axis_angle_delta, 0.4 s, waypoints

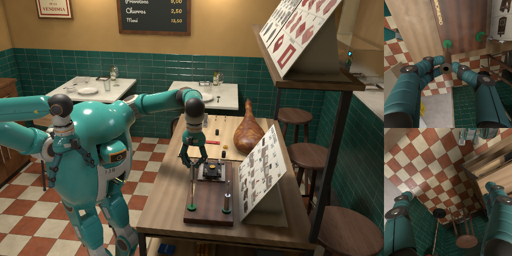R 301 -321 1194, 0 0 -100, 0 100 0, 126, tips 0 -75 146, 12 74 147, -12 74 147. L 535 46 1129, -1 1 -100, 97 24 0, 11, tips 0 13 145, 12 -14 147, -12 -15 146. Base. Camera 1116 -816 1767, -51 75 -42, 82 57 1

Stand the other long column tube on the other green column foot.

right position: 0.0 0.0 0.0; index: 0.0 0.0 0.0; middle: 0.0 0.0 0.0
left position: 0.0 0.0 -7.7; gripper: 0.0; thumb: 0.0 -1.0 -0.4; index: 0.0 0.8 -0.3; middle: 0.0 0.7 -0.3
base: 0.0 0.0 0.0
